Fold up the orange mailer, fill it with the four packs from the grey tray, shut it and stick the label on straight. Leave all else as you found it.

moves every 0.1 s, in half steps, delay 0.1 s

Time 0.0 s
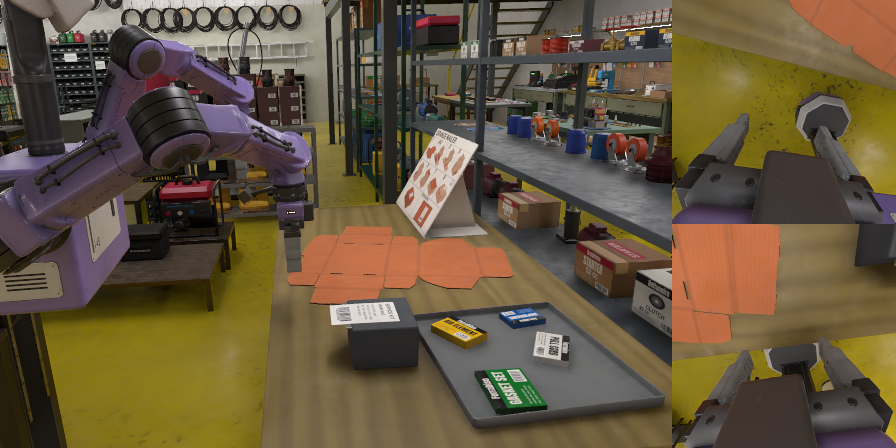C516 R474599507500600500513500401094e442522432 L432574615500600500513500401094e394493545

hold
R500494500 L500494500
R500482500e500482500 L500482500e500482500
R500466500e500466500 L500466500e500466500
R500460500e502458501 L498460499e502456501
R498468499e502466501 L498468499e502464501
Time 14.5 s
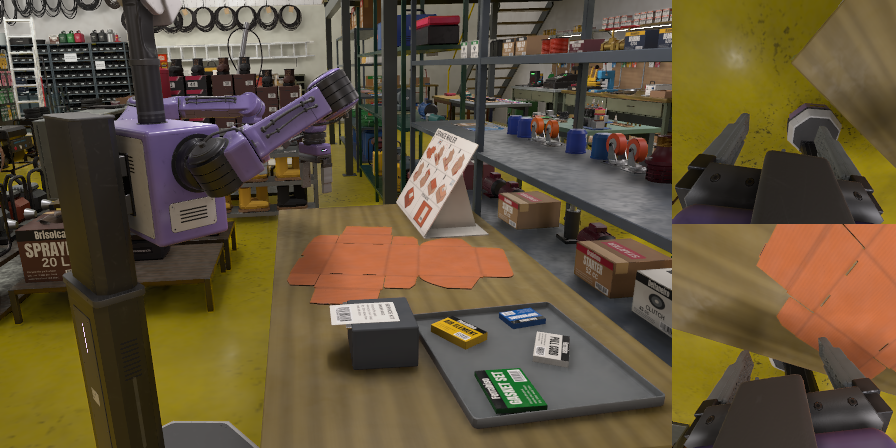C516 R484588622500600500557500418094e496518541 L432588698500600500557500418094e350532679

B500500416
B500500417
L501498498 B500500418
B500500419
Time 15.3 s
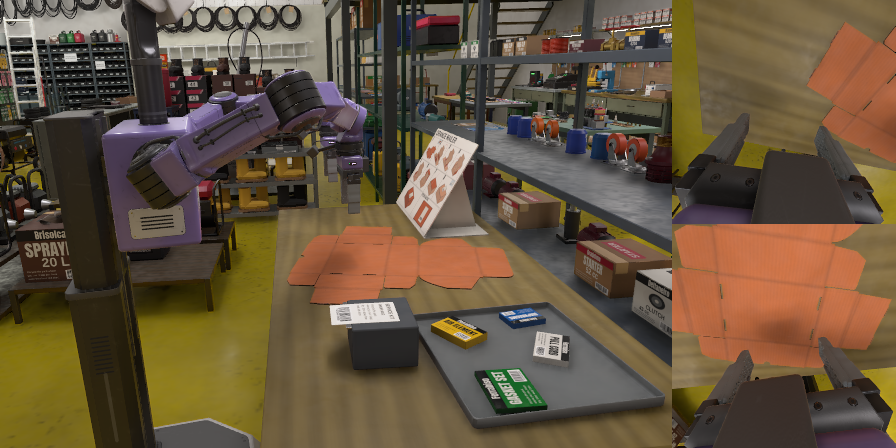C516 R506588567500600500512500401094e478518489 L495588659500600500512500401094e414532680

L498500501 B500500442
B500500449
B500500456
R499500502 L499500502 B500500463
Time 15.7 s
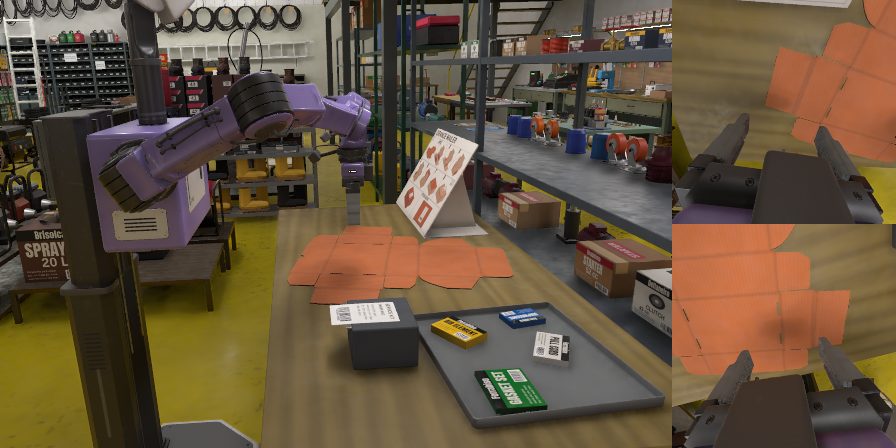C516 R506588545500600500494500400094e466518473 L512588637500600500494500400094e436532672

L499500502 B500500472
B500500481
L499500504 B500500490
R499498504
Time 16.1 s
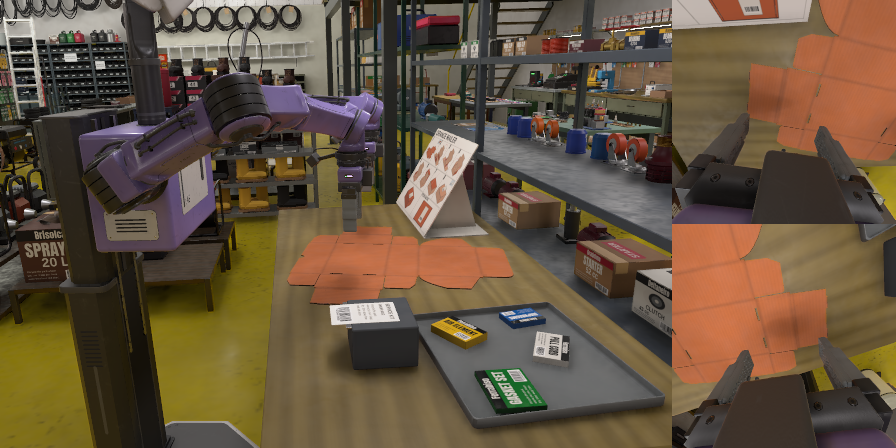C516 R505588534500600500485500401094e459518466 L519588625500600500485500401094e447532667

hold
L498500501
R500500500
hold
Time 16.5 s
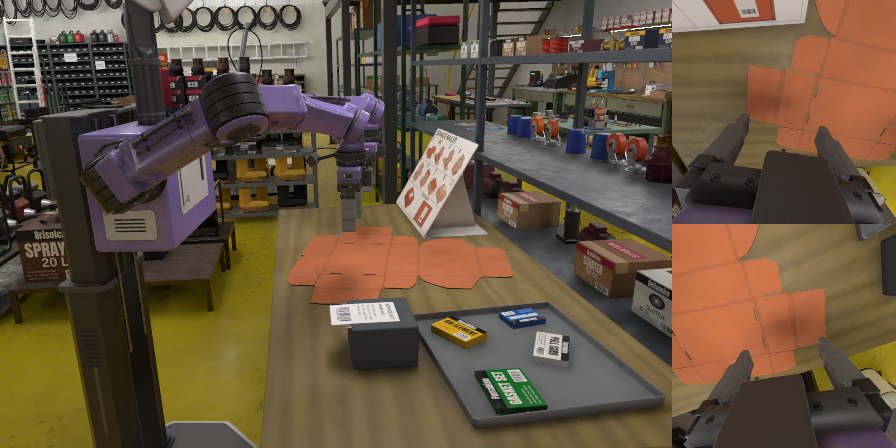C516 R505588534500600500485500401094e458518466 L520588625500600500484500401094e447532667

hold
R522524490500500500460 L516518465494500500460
R546548478500500500460 L533536428489500501460
R565566469500500500460 L545552399485500502460
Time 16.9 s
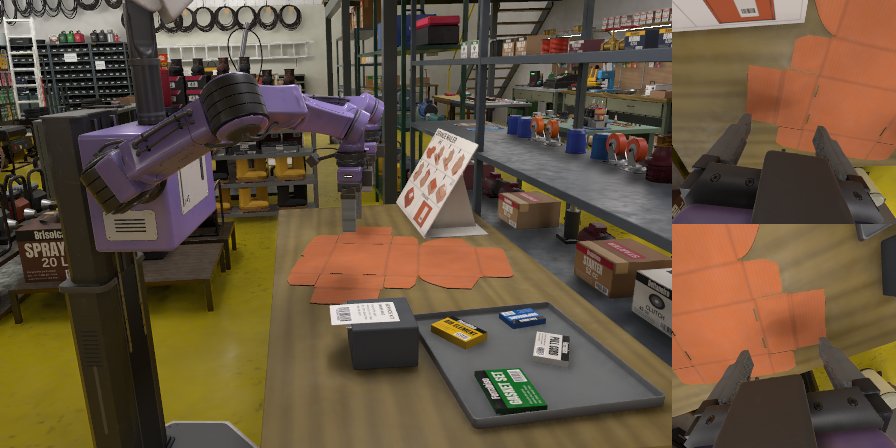C516 R506589534500600500485500401086e459518466 L520588624500600499485499401073e447533667

R571574464500500500460e526554505 L550556389482500503460e564518441
R570572466500500500460e525558507 L550556389482500503460e564526437
R565572469501500498484 L548554391483500501485e560532434
R557570475 L547556393483500501500
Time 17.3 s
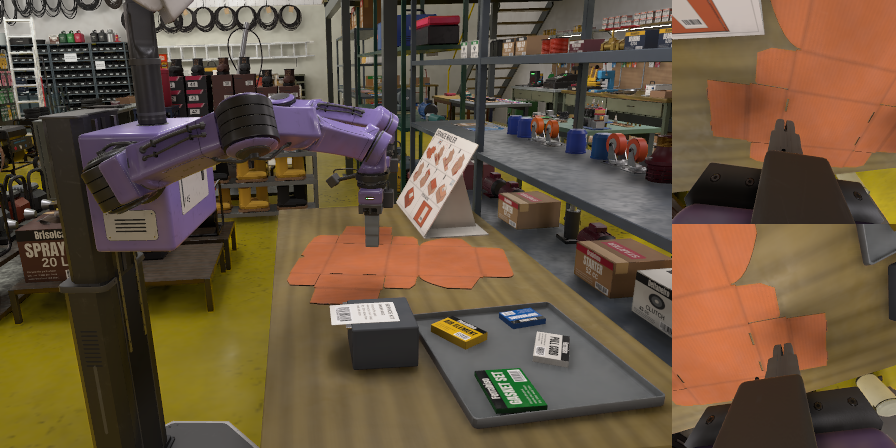C516 R517600528499600500485500401001e463527467 L528597607497599490485490402001e458535657

R546572478 L545562394481500501500
R530576483 L538574403483500501500
R515576490 L528584415484500499500
R505566495e509536507 L517582438488500499500e526552460
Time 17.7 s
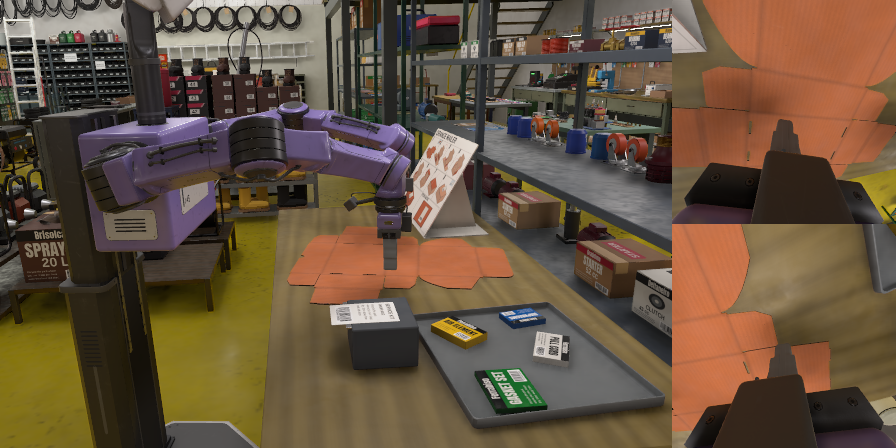C516 R526613524500600500485500401000e466535470 L536608589496598480485480403000e468541644

R502552501e507534504 L511574462492500500500
R500540500 L505562481
R500530500500500500500 L503552490
R500518500 L501534498
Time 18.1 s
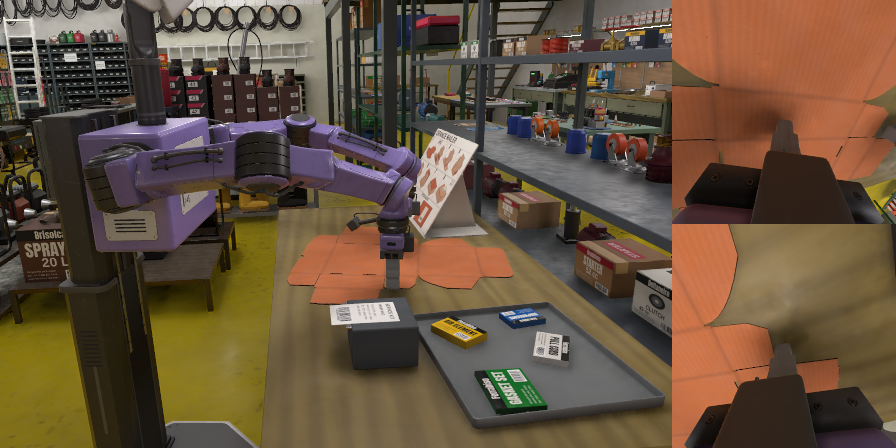C516 R527623524500600500485500401000e467541471 L538621581495597475485475405000e471549638

hold
hold
hold
R500506506
R502506513
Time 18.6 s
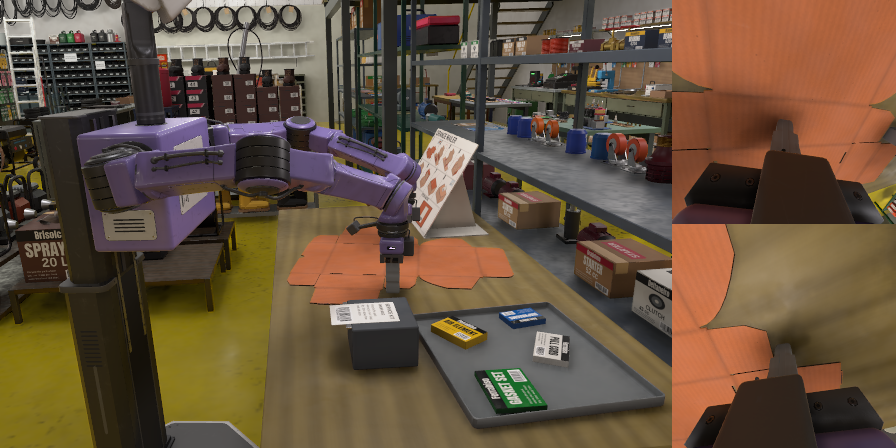C516 R527625524500600500485500401000e468542471 L538624580496597475484474405000e472550637

R501502517
R503498520
R504492514504502495500
R506484508508502488500
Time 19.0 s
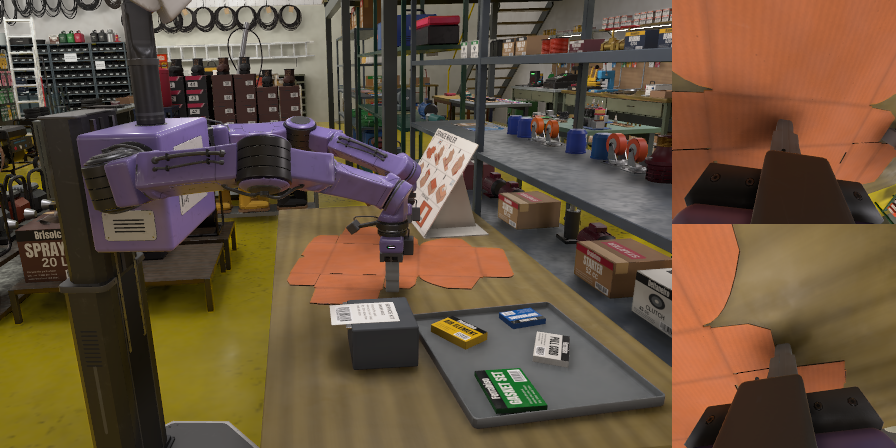C516 R527625525500600500485500401000e468542473 L538624580496597475484474405000e472550637

R510478507513502477500
R514476510519502468500
R515476513525504462500e475482435
R516474517530506459500e472488432
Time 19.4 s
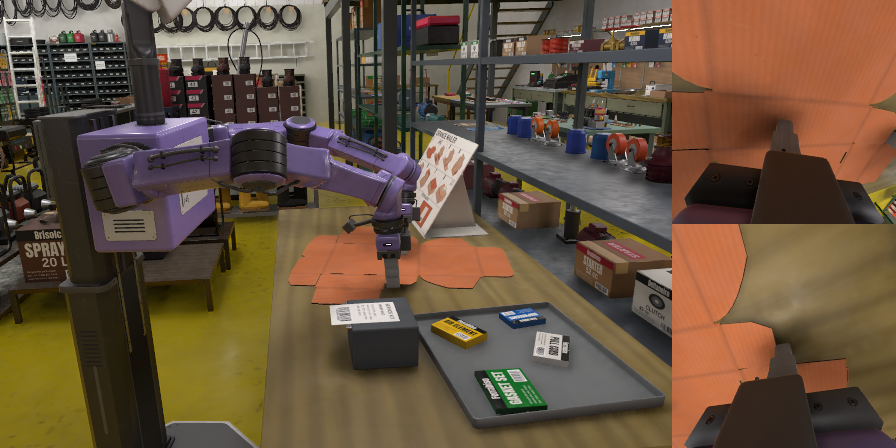C516 R527622526511599505484507402000e466539467 L539624581496597475485475404000e472550637

R516472523532506461500 L497514497499500502500
R517468534530506467500
R517470549523504477500
R517474563512502487500
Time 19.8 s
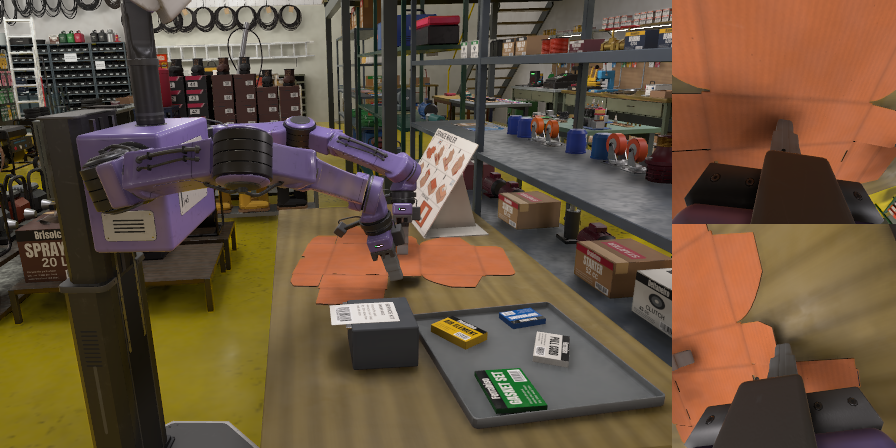C516 R530617528533592520485526405000e462537457 L539623581497597475485475404000e472550638

R519478574493502496500
R519480572477502502500e530480592
R517484573472500503500e530486606
R517498573476500504500e526498607
